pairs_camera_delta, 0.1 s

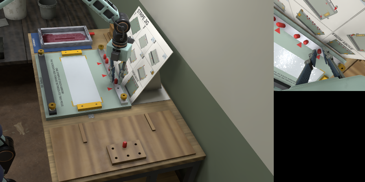R -93 -57 1455, -11 76 63, 94 29 -19, 26. Base. Camera 943, 12 -77 -63

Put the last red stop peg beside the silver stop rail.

position x=+3 y=-15 z=-16
